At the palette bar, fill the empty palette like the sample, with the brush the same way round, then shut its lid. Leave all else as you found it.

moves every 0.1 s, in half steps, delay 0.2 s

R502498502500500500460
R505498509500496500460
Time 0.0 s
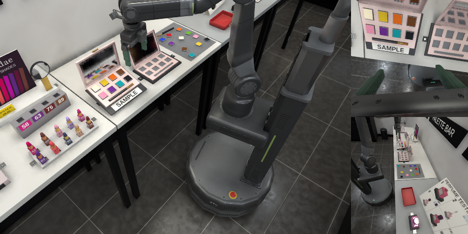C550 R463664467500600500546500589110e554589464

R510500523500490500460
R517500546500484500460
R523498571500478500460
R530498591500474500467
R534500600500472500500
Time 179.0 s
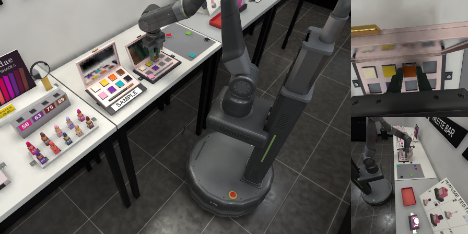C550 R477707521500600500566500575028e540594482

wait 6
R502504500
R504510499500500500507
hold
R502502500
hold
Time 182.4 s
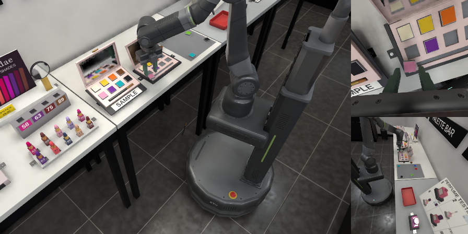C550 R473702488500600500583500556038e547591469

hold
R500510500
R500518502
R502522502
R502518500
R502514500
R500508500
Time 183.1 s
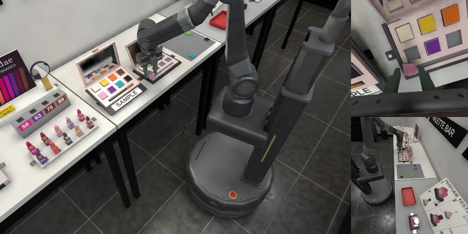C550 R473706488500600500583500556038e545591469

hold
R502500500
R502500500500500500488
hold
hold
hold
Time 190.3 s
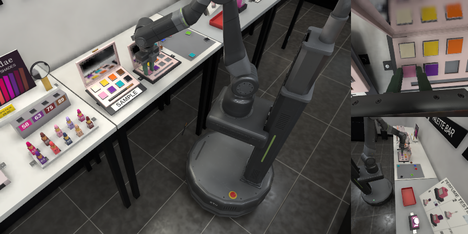C550 R471709496500600500566500575035e540593472

R502498500500500500494
hold
hold
R502500500
hold
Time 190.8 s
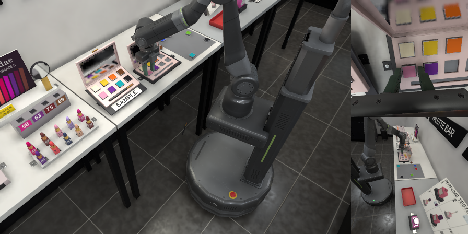C550 R471708496500600500566500575035e540593472

hold
hold
hold
R502498500500500500497
R500498500500500500510
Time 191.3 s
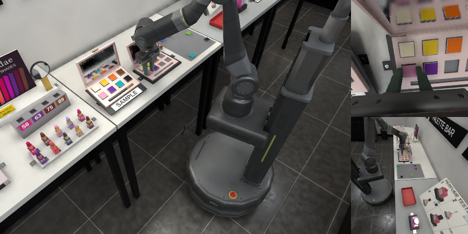C550 R471708496501600500566500575029e540593472

R504498499498500498507
hold
hold
hold
hold
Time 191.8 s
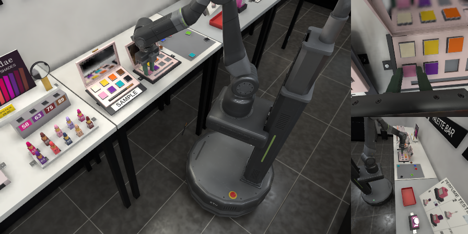C550 R471708496502600500566499575035e539593472

hold
R502504500
R502510500
R502510500
R502510500
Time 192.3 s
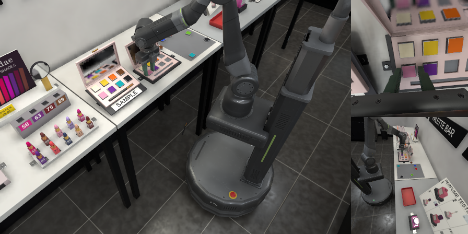C550 R471709496500600500566500575035e539593472

hold
hold
hold
hold
hold
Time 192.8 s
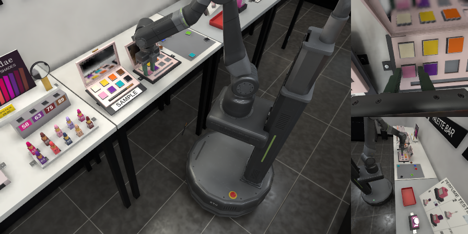C550 R471709496500600500566500575035e540593472

hold
hold
hold
hold
hold
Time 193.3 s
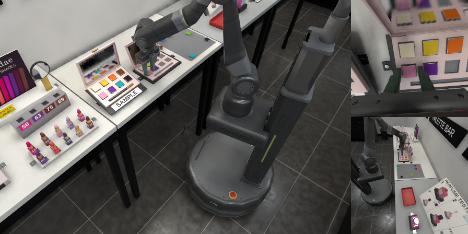C550 R471709496500600500566500575035e540593472

hold
hold
hold
hold
hold
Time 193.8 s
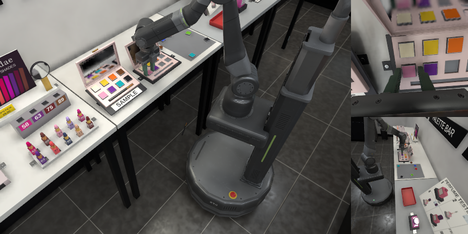C550 R471709496500600500566500575035e540593472

hold
hold
hold
hold
hold
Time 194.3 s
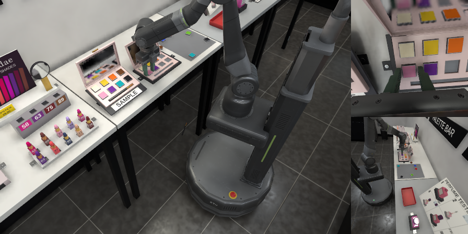C550 R471709496500600500566500575035e540593472

hold
hold
hold
hold
hold
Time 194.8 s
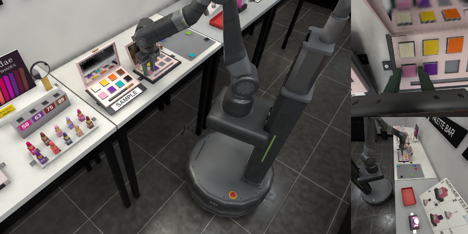C550 R471709496500600500566500575035e540593472

hold
hold
hold
hold
hold
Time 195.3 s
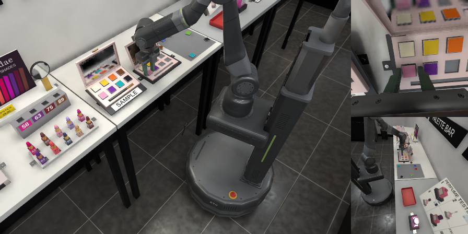C550 R471709496500600500566500575035e540593472

hold
hold
hold
hold
hold
hold
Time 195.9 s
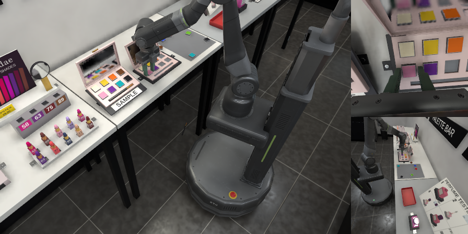C550 R471709496500600500566500575035e540593472

hold
hold
hold
hold
hold
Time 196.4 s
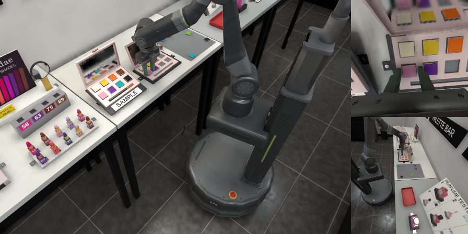C550 R471709496500600500566500575035e540593472

hold
hold
hold
hold
hold
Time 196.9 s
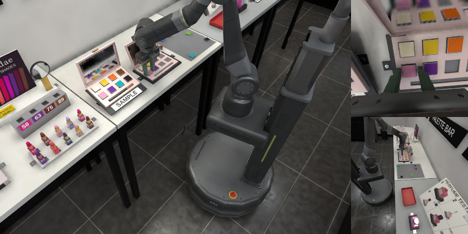C550 R471709496500600500566500575035e540593472

hold
hold
hold
hold
hold
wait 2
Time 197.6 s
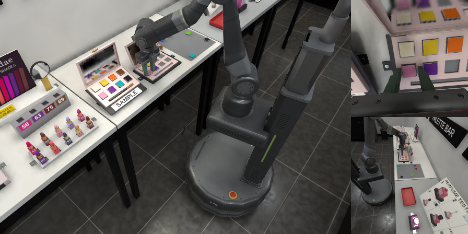C550 R471709496500600500566500575035e540593472

hold
hold
hold
hold
hold
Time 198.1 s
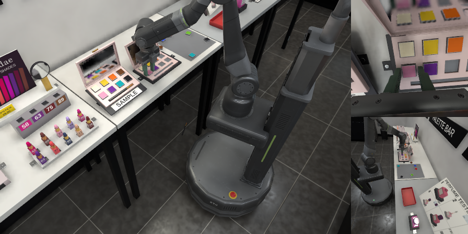C550 R471709496500600500566500575035e540593472

hold
hold
hold
R502498500
R502486500500498498477
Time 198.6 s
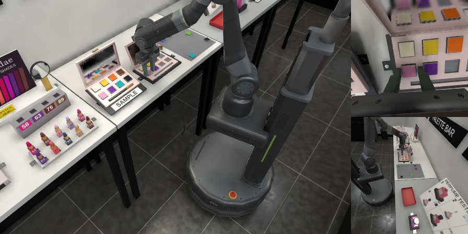C550 R471709496500600500566500575035e540593472

R500484500500498500500
hold
hold
hold
hold
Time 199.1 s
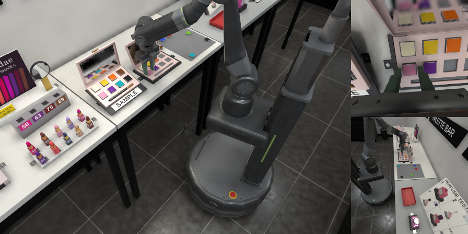C550 R471707496500600500566500575014e541593472

R502500500
R502506500
R502510500
hold
R502504502
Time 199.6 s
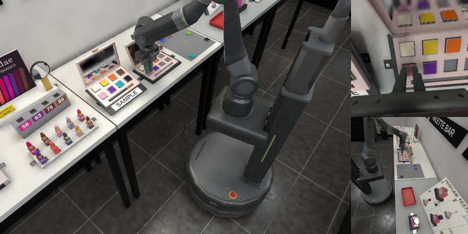C550 R471708496500600500566500575012e540593472

hold
hold
R498506502
hold
hold
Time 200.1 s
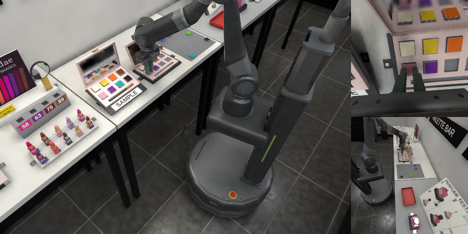C550 R471708496500600500566500575012e540593472

R498502502
hold
hold
R502502500
hold
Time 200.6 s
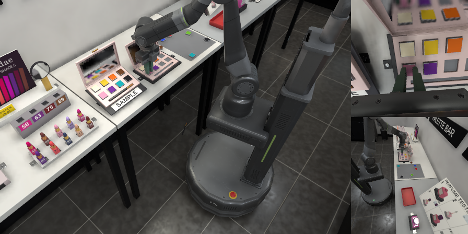C550 R471707496501600500566500575012e540593472

hold
hold
hold
hold
hold
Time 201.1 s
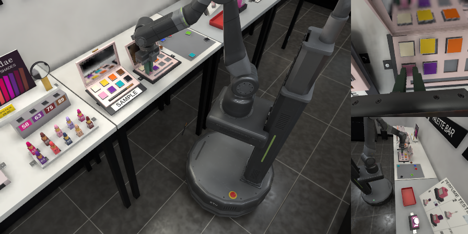C550 R471708496500600500566500575012e540593472

hold
hold
hold
hold
hold
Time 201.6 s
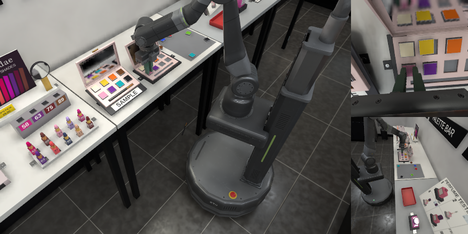C550 R470707496500600500566500575012e540593472

hold
hold
hold
hold
hold
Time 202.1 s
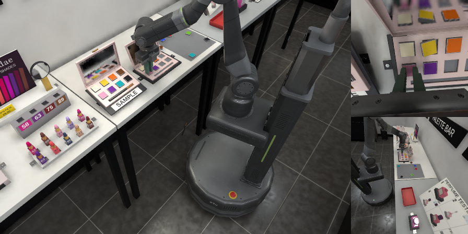C550 R471708496500600500566500575012e540593472

R500496500
R500492500500500500523
hold
R502496500
hold
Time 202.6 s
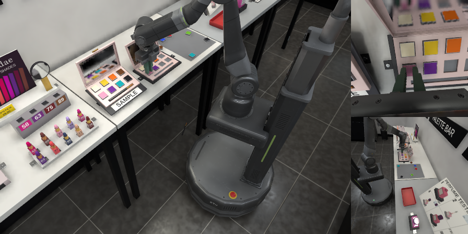C550 R470707496500600500566500575012e541593472

hold
hold
R502502500
R502514500
R502524500
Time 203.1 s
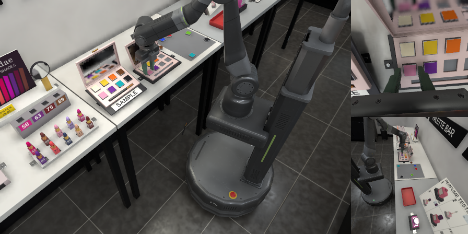C550 R470707496500600500566500575035e541593472

R502520500
hold
hold
hold
hold
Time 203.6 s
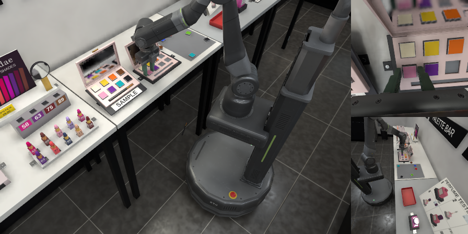C550 R470709496500600500566500575035e539593472

hold
hold
hold
hold
hold
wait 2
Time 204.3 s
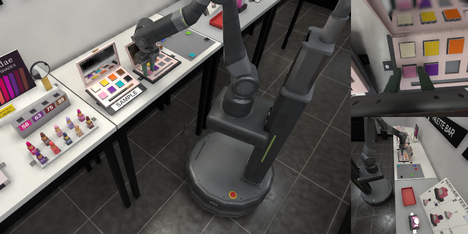C550 R470709496500600500566500575035e539593472

hold
hold
hold
hold
hold
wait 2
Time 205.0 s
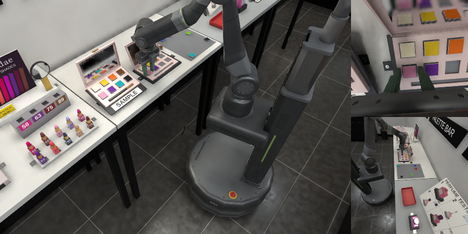C550 R470709496500600500566500575035e539593472

hold
hold
hold
hold
hold
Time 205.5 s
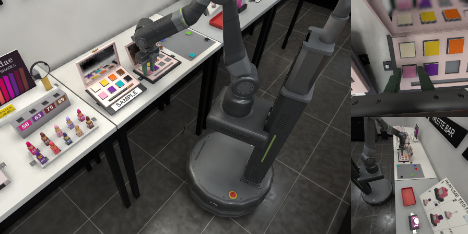C550 R470709496500600500566500575035e539593472

hold
hold
hold
hold
hold
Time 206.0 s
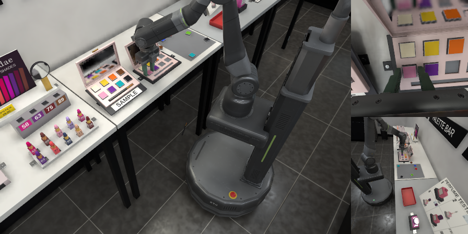C550 R470709496500600500566500575035e539593472

hold
hold
hold
hold
hold
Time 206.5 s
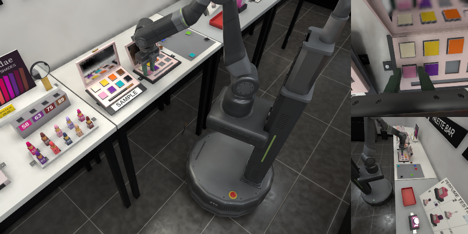C550 R470709496500600500566500575035e539593472

hold
hold
hold
hold
hold
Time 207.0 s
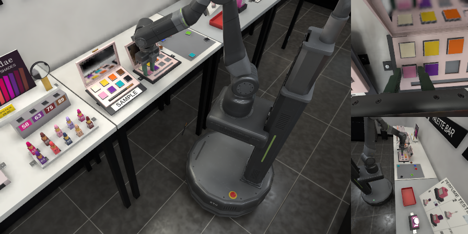C550 R470709496500600500566500575035e539593472

hold
hold
hold
hold
hold
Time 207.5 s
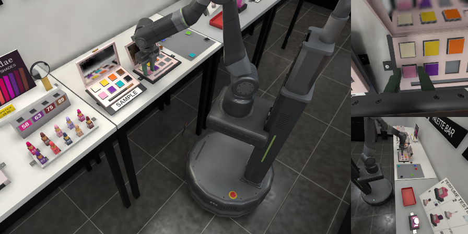C550 R470709496500600500566500575035e539593472

hold
hold
hold
hold
hold
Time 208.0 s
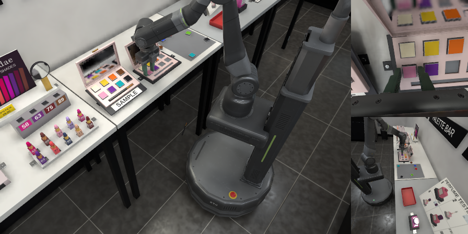C550 R470709496500600500566500575035e539593472

hold
hold
hold
hold
hold
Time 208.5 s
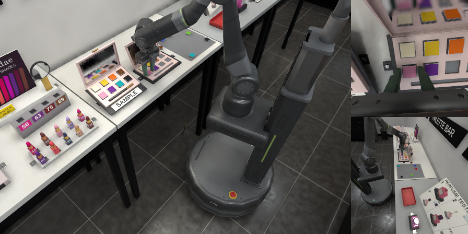C550 R470709496500600500566500575035e539593472

hold
hold
hold
hold
hold
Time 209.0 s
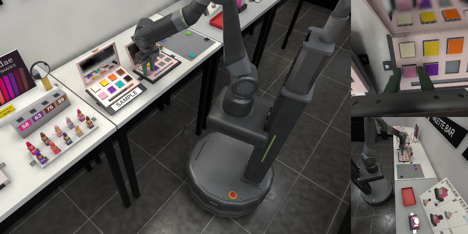C550 R470709496500600500566500575035e539593472

hold
hold
hold
hold
hold
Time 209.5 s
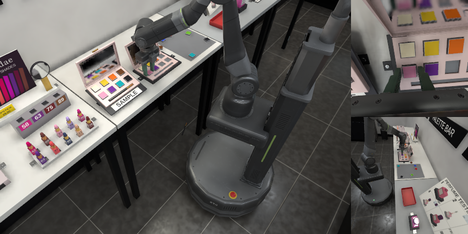C550 R470709496500600500566500575035e539593472

hold
hold
hold
hold
hold
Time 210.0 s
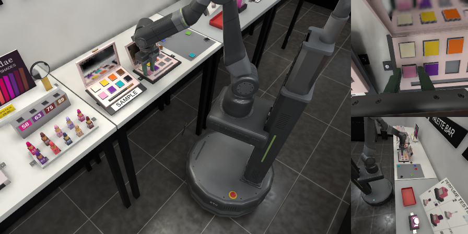C550 R470709496500600500566500575035e539593472

hold
hold
hold
hold
hold
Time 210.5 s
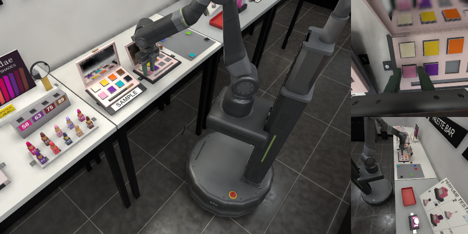C550 R470709496500600500566500575035e539593472

hold
hold
hold
hold
hold
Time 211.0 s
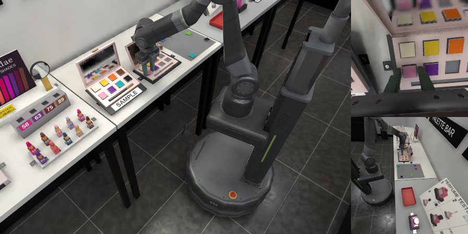C550 R470709496500600500566500575035e539593472

hold
hold
hold
hold
hold
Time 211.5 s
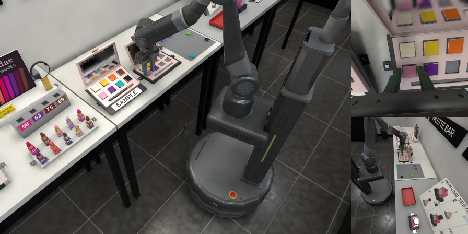C550 R470709496500600500566500575035e539593472

hold
hold
hold
hold
hold
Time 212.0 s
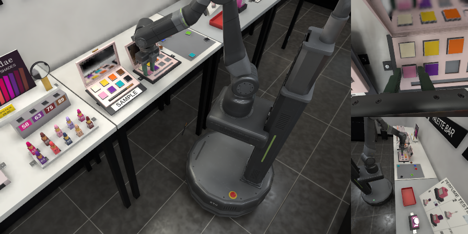C550 R470709496500600500566500575035e539593472

hold
hold
hold
hold
hold
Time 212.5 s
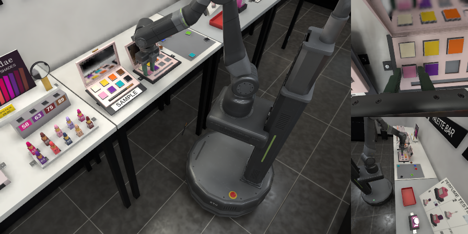C550 R470709496500600500566500575035e539593472

hold
hold
hold
hold
hold
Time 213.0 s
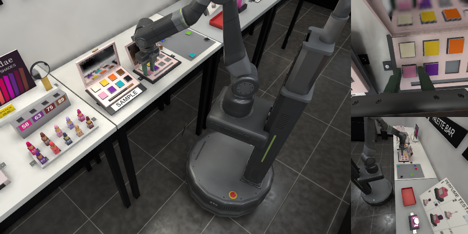C550 R470709496500600500566500575035e539593472

hold
hold
hold
hold
hold
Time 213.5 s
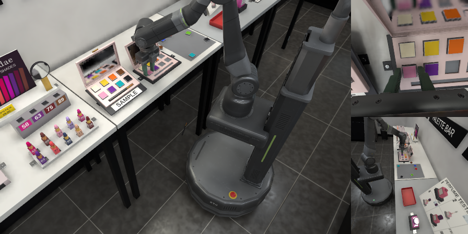C550 R470709496500600500566500575035e539593472

hold
hold
hold
hold
hold
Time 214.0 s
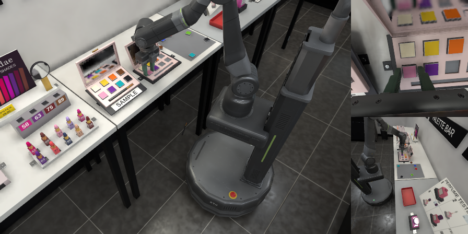C550 R470709496500600500566500575035e539593472

hold
hold
hold
hold
hold
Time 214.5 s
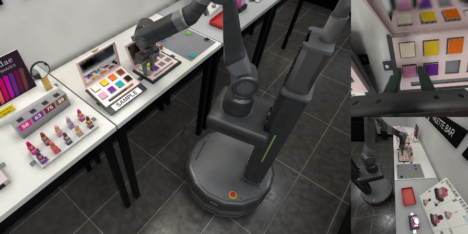C550 R470709496500600500566500575035e539593472

hold
hold
hold
hold
hold
